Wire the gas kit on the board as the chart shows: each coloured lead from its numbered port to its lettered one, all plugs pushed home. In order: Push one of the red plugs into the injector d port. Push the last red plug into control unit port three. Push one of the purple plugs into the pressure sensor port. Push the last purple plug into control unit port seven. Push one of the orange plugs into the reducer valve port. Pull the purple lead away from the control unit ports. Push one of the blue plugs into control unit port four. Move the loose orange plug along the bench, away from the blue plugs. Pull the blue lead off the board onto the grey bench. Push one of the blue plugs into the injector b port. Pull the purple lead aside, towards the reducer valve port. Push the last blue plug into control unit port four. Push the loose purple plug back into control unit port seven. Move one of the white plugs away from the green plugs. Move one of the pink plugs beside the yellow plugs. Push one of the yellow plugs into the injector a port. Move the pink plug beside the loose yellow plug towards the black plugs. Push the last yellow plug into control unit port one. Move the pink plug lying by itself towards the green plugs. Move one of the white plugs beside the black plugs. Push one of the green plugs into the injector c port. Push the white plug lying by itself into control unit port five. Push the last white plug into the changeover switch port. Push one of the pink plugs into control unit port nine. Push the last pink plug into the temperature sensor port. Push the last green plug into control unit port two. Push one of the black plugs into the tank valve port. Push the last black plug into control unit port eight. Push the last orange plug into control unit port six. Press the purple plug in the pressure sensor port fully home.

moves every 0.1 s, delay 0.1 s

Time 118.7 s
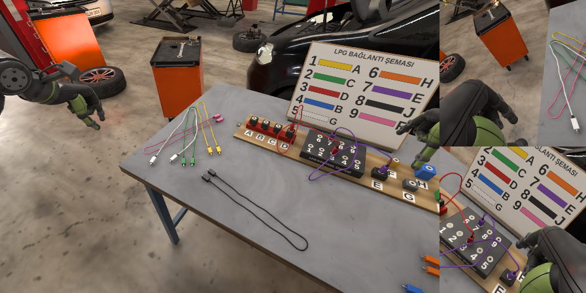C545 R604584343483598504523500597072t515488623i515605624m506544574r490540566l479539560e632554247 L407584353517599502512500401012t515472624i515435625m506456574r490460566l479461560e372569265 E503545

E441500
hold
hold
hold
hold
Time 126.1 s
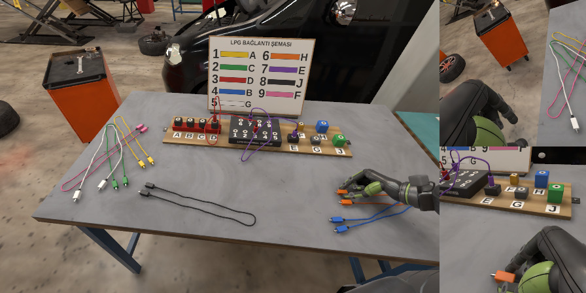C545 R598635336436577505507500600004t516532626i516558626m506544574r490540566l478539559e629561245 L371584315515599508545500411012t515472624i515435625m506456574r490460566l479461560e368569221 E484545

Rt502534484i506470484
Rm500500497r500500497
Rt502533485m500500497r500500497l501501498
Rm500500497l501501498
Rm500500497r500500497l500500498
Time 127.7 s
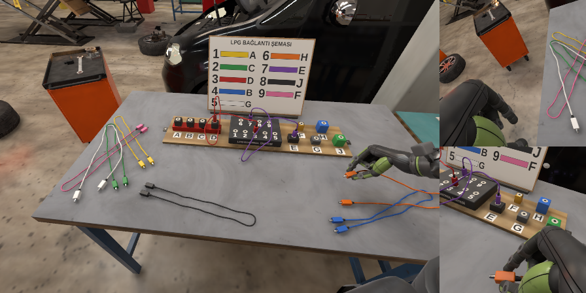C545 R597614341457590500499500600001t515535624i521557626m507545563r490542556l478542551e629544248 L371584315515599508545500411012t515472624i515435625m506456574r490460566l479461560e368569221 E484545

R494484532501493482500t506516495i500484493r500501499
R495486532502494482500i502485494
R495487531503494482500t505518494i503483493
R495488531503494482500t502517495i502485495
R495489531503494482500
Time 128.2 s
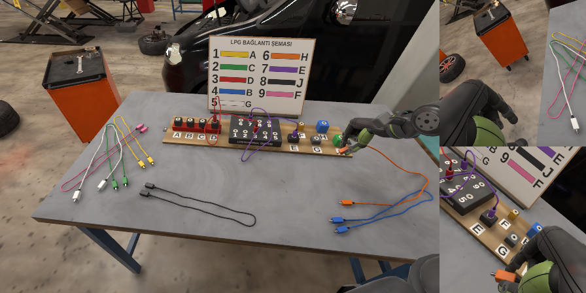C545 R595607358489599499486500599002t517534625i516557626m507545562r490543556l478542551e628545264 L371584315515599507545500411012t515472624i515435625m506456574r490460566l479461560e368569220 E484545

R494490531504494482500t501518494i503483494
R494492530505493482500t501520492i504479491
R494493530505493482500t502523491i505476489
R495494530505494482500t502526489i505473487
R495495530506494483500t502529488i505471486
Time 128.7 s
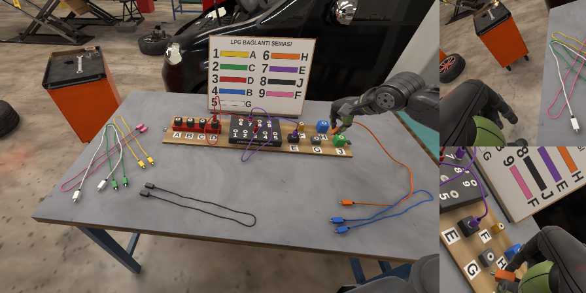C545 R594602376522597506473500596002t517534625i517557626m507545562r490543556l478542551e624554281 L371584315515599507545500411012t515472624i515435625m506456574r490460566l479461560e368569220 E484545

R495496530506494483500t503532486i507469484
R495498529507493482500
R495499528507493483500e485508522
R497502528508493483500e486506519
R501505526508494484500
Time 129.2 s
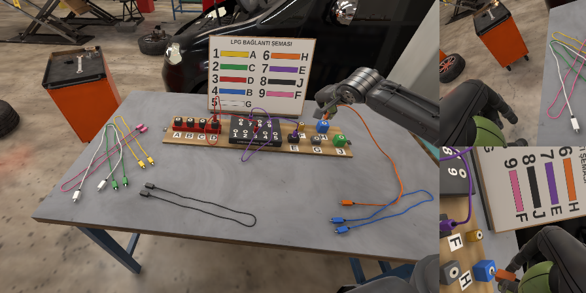C545 R592601393550584521462500592001t517535625i516557626m507545562r490543556l478542551e616560295 L371584315515599507545500411012t515472624i515435625m506456574r490460566l479461560e368569220 E484545

R507512521508494485500
R514518516507494486500
R519520512505496491500
R521519510503498496500
R517514508t501528488i505472486
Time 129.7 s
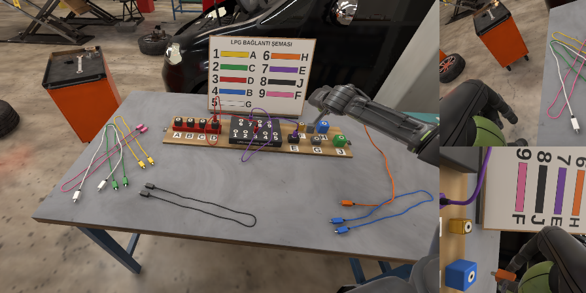C545 R598608405566566536453500588001t517535625i516557626m507545562r490543556l478542551e611565299 L371584315515599507545500411012t515472624i515435625m506456574r490460566l479461560e368569220 E484545

R511510505501500499500t500520492i504479491
R505504501t499515495i503484494
R501500499500500500500
hold
hold
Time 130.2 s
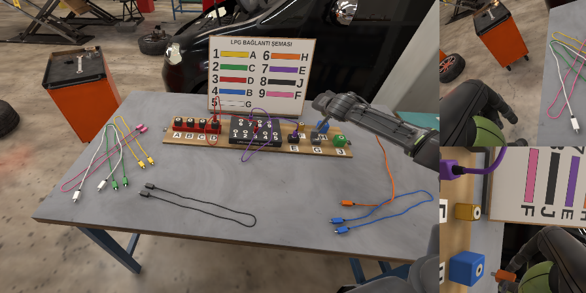C545 R603613408567564537452499588002t517534625i516557626m507545562r490543556l478542551e611567300 L371584315515599507545500411012t515472624i515435625m506456574r490460566l479461560e368569220 E484545

hold
hold
hold
hold
hold
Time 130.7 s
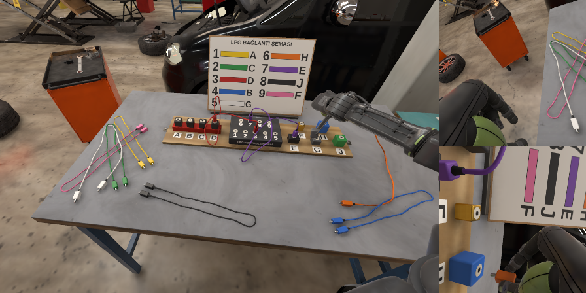C545 R603613408567564537452499588002t516534625i517557626m507545562r490543556l478542551e611567300 L371584315515599507545500411012t515472624i515435625m506456574r490460566l479461560e368569220 E484545

hold
R500503499t502516495
R499506499501500500500
R499508499
R499507499502500500500
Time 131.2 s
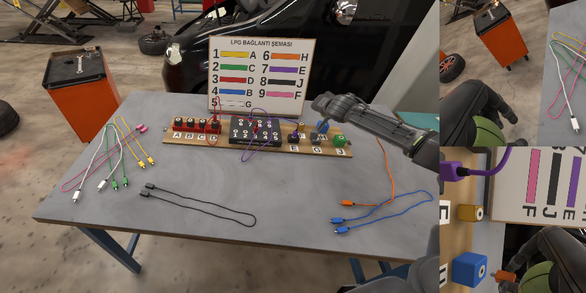C545 R603614408567564538452499588002t516534625i517557626m507545562r490543556l478542551e610567300 L371584315515599507545500411012t515472624i515435625m506456574r490460566l479461560e368569220 E484545

R500506499
R500504499
R500503499
R500503499
hold
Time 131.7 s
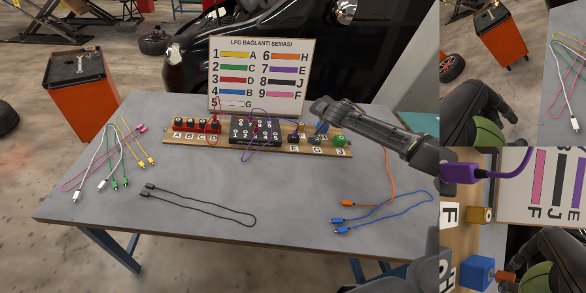C545 R602618408567563539452497588002t516534625i517557626m507545562r490543556l478542551e610569300 L371584315515599507545500411012t515472624i515435625m506456574r490460566l479461560e368569220 E484545

Rt502518494i502483493
Rt503521492i503480491
Rt503524491i504477490
R500500499t503521493i503480492
Rt504525490i505476489
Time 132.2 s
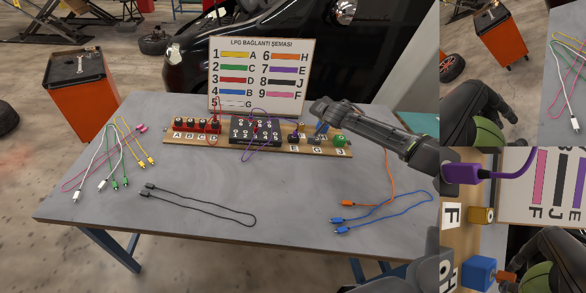C545 R602618408567563539452497588002t516534625i516557626m507545562r490543556l478542551e610569300 L371584315515599507545500411012t515472624i515435625m506456574r490460566l479461560e368569220 E484545

R501501498t504528488i505473487
R501503498t504531487i506470485
R501504498t505532486i507469484
R502505498t505531486
hold
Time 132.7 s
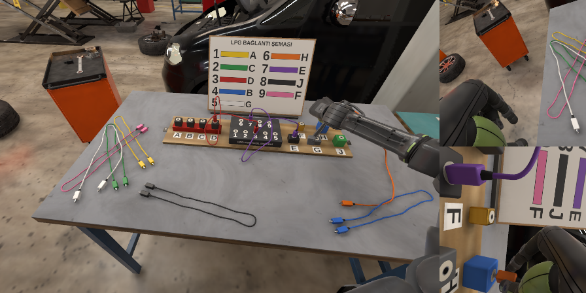C545 R602619408567563539452497588001t516535625i516557626m507545562r490543556l478542551e610569300 L371584315515599507545500411012t515472624i515435625m506456574r490460566l479461560e368569220 E484545

hold
hold
hold
hold
R502504498
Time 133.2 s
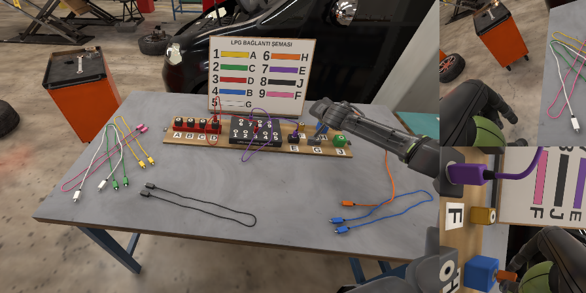C545 R603619408567563539452497588001t516535625i516557626m507545562r490543556l478542551e610569300 L371584315515599507545500411012t515472624i515435625m506456574r490460566l479461560e368569220 E484545

R503505498
R503506498
R503507498
hold
hold
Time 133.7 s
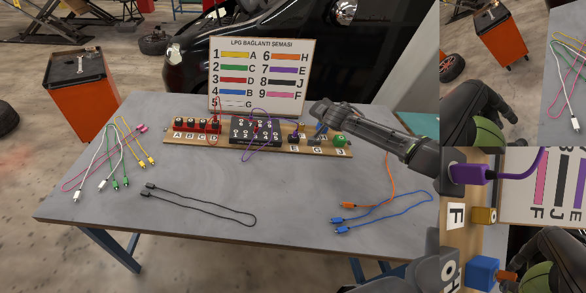C545 R603619408567563539452497588001t515535625i516558626m507545562r490543556l478542551e611570300 L371584315515599508545500411012t515472624i515435625m506456574r490460566l479461560e368569221 E484545

hold
hold
R504508499
R505509499
R505510498
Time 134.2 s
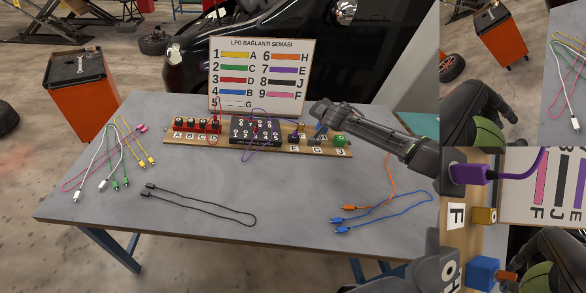C545 R603620408567563540452496588001t515535624i516558626m507545562r490543556l478542551e610570300 L371584315515599508545500411012t515472624i515435625m506456574r490460566l479461560e368569221 E484545

R504509498
hold
R504508498
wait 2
R501504499
R499501500t507530487
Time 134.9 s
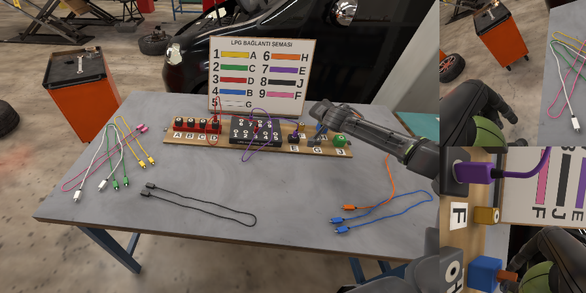C545 R603621408567563540452496588001t515536624i516558626m507545562r490543556l478542551e610570300 L371584315515599508545500411012t515472624i515435625m506456574r490460566l479461560e369569221 E484545

R499499500
R499498499
hold
hold
R500499499t505524491i505476489
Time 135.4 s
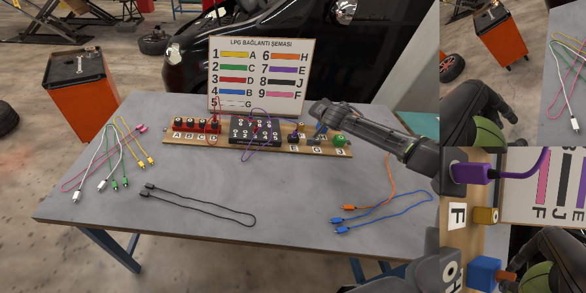C545 R602620408567563539452498588001t516535625i516557626m507545562r490543556l478542551e610570300 L371584315515599507545500411012t515472624i515435625m506456574r490460566l479461560e368569220 E484545

R500499500t501508497i501491497
Rt500499500i500501500
Rt500497500i500503500
Rt500496500i499505500
Rt500494499i499509499m500499505r500498504l500498504
Ri499506499m500499504l500499503
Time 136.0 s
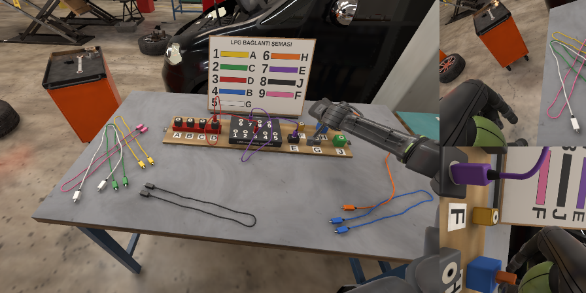C545 R602620408567563539452498588007t516531625i516560626m507545562r490543556l478542551e609570300 L371584315515599507545500411012t515472624i515435625m506456574r490460566l479461560e368569220 E484545

Rt500498500i500503500m500499508r500498507l501498506
R501498498t499500500m500500505
R502498498r500500502l500500503
Rt500501500m499500502r500500502l500500502
Rt500501500m499500502r500500502l500500502
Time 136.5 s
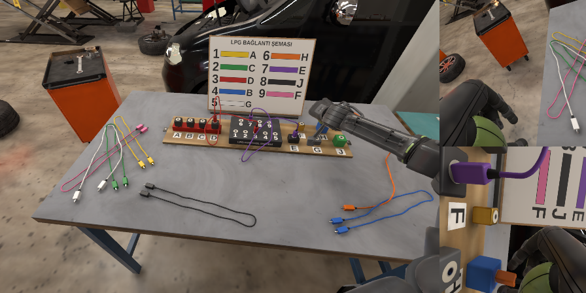C545 R603620408567563539452497588013t515527624i515566626m507544571r490541563l479539557e610570300 L371584315515599507545500411012t515472624i515435625m506456574r490460566l479461560e368569220 E484545

Rm500500502
Rm500500502r500500502
R498496498t500505500i500494500m500500502r500499502
R494491496
R488483492i501494500
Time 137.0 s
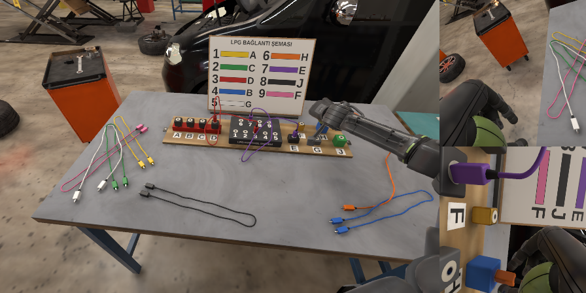C545 R602619407567563539452497588008t515530624i515563626m506543574r490540566l478539559e610570300 L371584315515599507545500411012t515472624i515435625m506456574r490460566l479461560e368569220 E484545

R483475488t500504500i501494500
R479473487499501501500t500504500
R476477487498504504500t500504500
R475484489496507507500t500503499i500496498r500500499e495494508
R476493490494509510500t500502500i500500499
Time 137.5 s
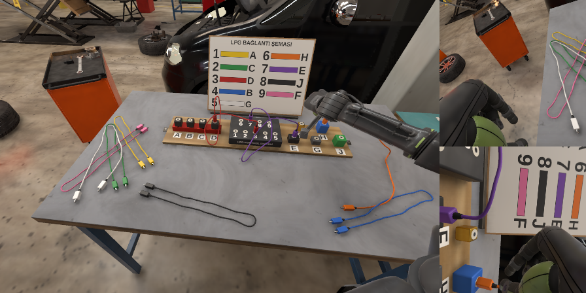C545 R591608401566567535455497589000t515536624i516556626m506544574r490540566l478539559e611567299 L371584315515599507545500411012t515472624i515435625m506456574r490460566l479461560e368569220 E484545

R477498492494511513500i500501500
R478500492495512514500
R478500491495511513500r500500501
R478500491496511513500
R478500491497512514500
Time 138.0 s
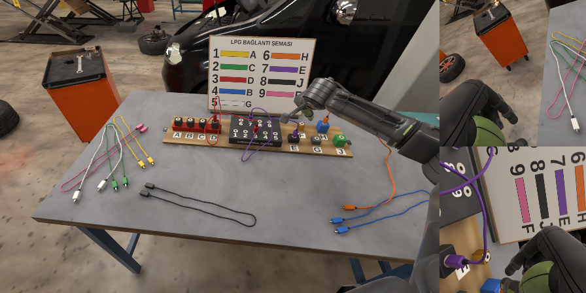C545 R578608396553583515475498597000t515538624i516556625m506544574r490540566l478539559e607566305 L371584315515599507545500411012t515472624i515435625m506456574r490460566l479461560e368569220 E484545

R478500491497512515500
R479501491497511514500
R479501491498511514500
R479501490499511514500
R478501490500511515500
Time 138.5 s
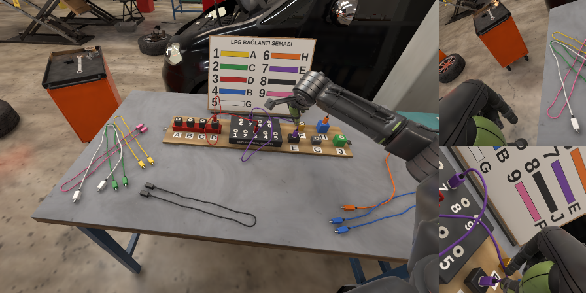C545 R566609391531595502497499600000t515538624i516556625m506544574r490540566l478539559e603568308 L371584315515599507545500411012t515472624i515435625m506456574r490460566l479461560e368569220 E484545

R479501490501511514500
R480502490501511514500
R480502490501511514500
R479501490502511514500e499505499
R479501489503511514500e499505499
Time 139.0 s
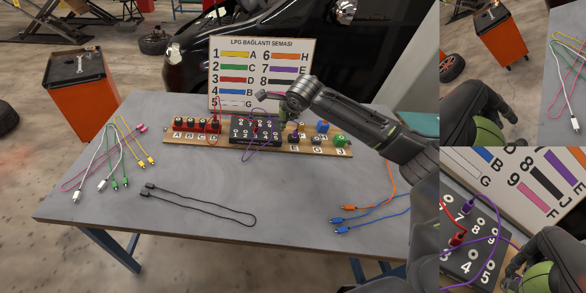C545 R553611386504600500518499598000t515538624i516556625m506544574r490540566l478539559e601572308 L371584315515599507545500411012t515472624i515435625m506456574r490460566l479461560e368569220 E484545

R479502489503511514500e500506498
R479503489504512514500
R478502489505512514500
R479502489505511514500
R479502488505511513500
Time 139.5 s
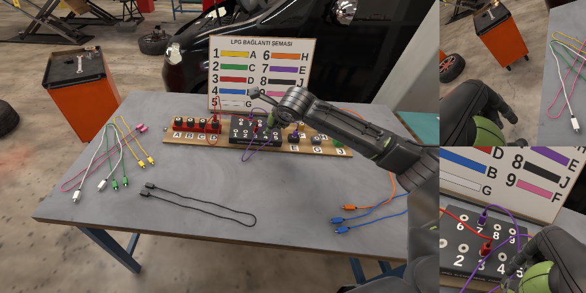C545 R540612381479597510540499592000t515538624i516556625m506544574r490540566l478539559e601576307 L371584315515599507545500411012t515472624i515435625m506456574r490460566l479461560e368569220 E484545

R482505489506511513500
R487510492507511513500
R492517494507510511500
R497525496506508508500
R500526498503504505500
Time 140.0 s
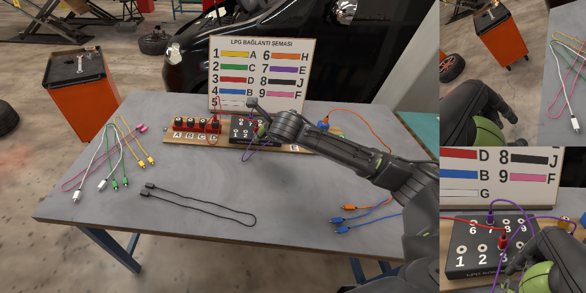C545 R531618377462588527557500582000t515538624i516556625m506544574r490540566l478539559e601583304 L371584315515599507545500411012t515472624i515435625m506456574r490460566l479461560e368569220 E484545

R501520500501502502500e501505496
R501511500
hold
hold
hold
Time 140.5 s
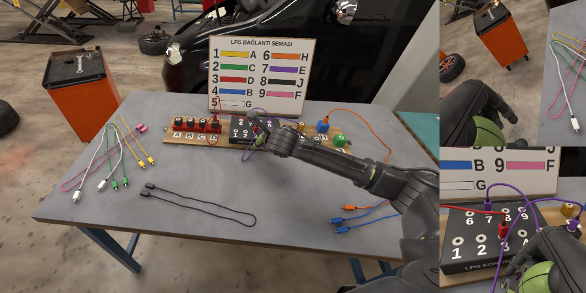C545 R531626377460587530560500580000t515538624i516556625m506544574r490540566l478539559e601586301 L371584315515599507545500411012t515472624i515435625m506456574r490460566l479461560e368569220 E484545

R501504499
R501509499
R501511499
R500510499
R495508494
R491507488
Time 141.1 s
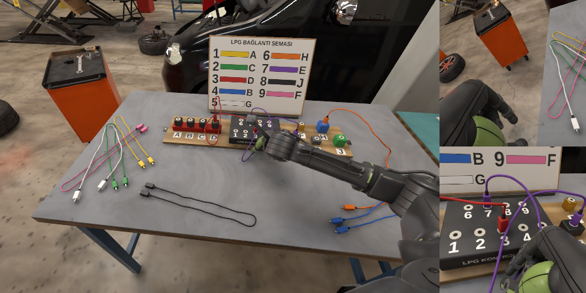C545 R531630377460587530559500580000t515538624i516556625m506544574r490540566l478539559e600588301 L371584315515599507545500411012t515472624i515435625m506456574r490460566l479461560e368569220 E484545

R489506485
R489505485
R487503484
R487502482
R487501481
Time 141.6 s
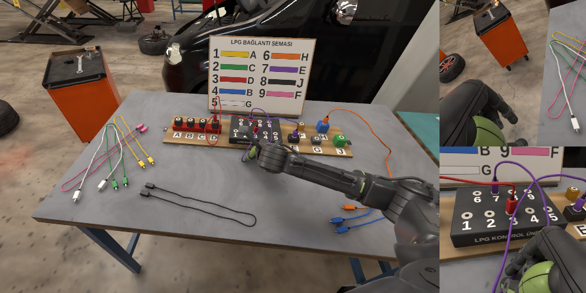C545 R525634370460587530559500580000t515538624i516556626m506544574r490540566l478539559e598592300 L371584315515599507545500411012t515472624i515435625m506456574r490460566l479461560e368569220 E484545

R487501480
R487500477
R488500473t499497501e496505499
R488500471t498496501
R489500474t498495501i499499500
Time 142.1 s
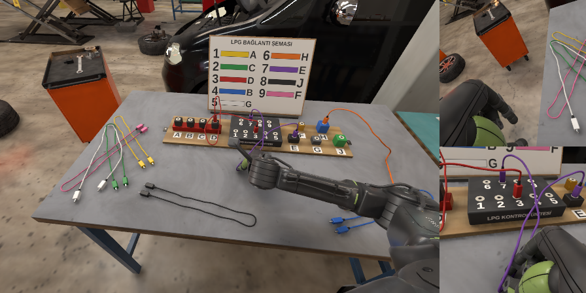C545 R518634358460587530560500580000t516541624i516556626m506544574r490540566l478539559e595596299 L371584315515599507545500411012t515472624i515435625m506456574r490460566l479461560e368569220 E484545

R495500489t498494501
R502498503
R504488506t498493502
R502476502
R501465500t500500501
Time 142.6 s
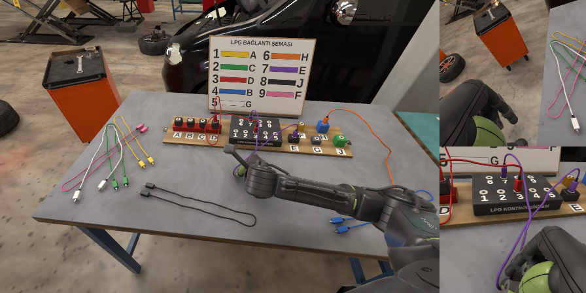C545 R516632354460587530559500580000t514536624i516556626m506544574r490540566l478539559e594597299 L371584315515599507545500411012t515472624i515435625m506456574r490460566l479461560e368569220 E484545

R501463500t501503500e500488511
R501476499t501503499e501490508
hold
hold
hold
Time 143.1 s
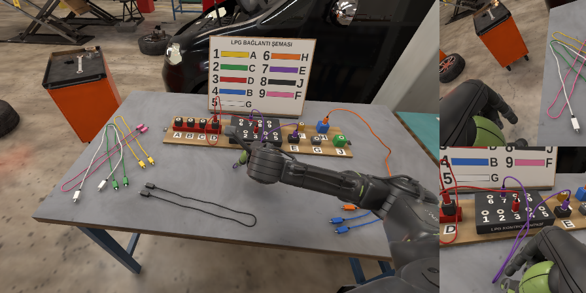C545 R516619354460587530559500580000t515538624i516556626m506544574r490540566l478539559e594593303 L371584315515599507545500411012t515472624i515435625m506456574r490460566l479461560e368569220 E484545

R501499500
hold
R501499500
hold
R501499500
hold
R501499500
hold
R501496501t500491500i499510500
R501489502
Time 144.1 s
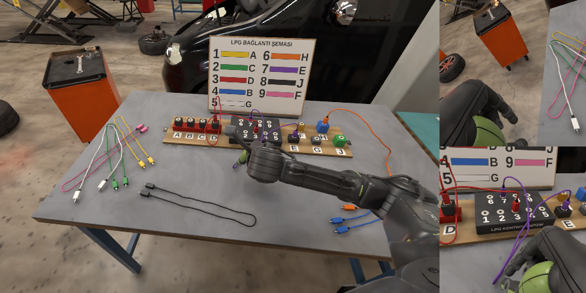C545 R516619354460587530559500580000t515537624i516556626m506544574r490540566l478539559e594593303 L371584315515599507545500411012t515472624i515435625m506456574r490460566l479461560e368569220 E484545

R502480503t500492500
R504471503
R510473501500498501500
R519483498501496501500
R530493494501494501500
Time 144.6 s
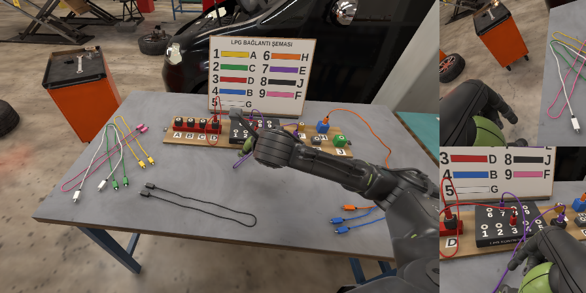C545 R519608356459586529558500582011t515528624i515565626m506544574r490540566l478539559e595589305 L371584315515599507545500411012t515472624i515435625m506456574r490460566l479461560e369569220 E484545

R539500491501492502500
R544503488502490503500e556455455
R545504485502490503500e553438451
R546504483501490502500
R546504481501489502500
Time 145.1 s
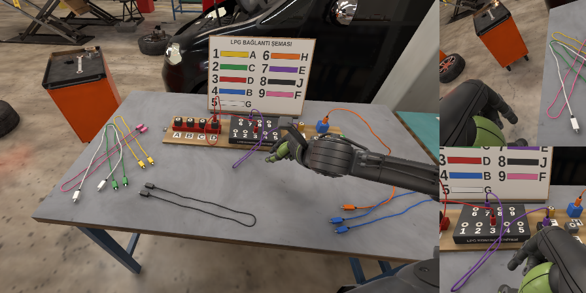C545 R540609350452584524544499590011t515528624i515565626m506544574r490540566l478539559e619569286 L371584315515599508545500411012t515472624i515435625m506456574r490460566l479461560e368569220 E484545

R545503479501489503500
R544503477501489503500
R543503475501489502500
R541504473500489502500
R539505472500490503500
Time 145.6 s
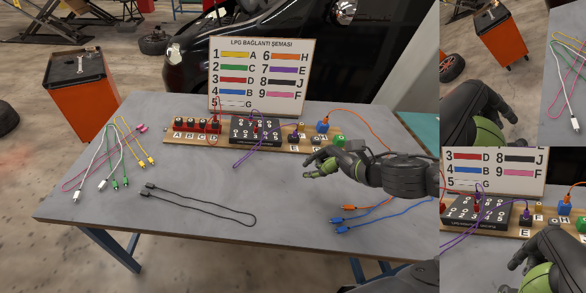C545 R564611338444582515525499597011t515528624i515565626m506544574r490540566l478539559e626530263 L371584315515599507545500411012t515472624i515435625m506456574r490460566l479461560e368569220 E484545

R536505473500490503500
R535505473500489502500
R534505475500489502500
R533505477499489503500
R533505478499489503500
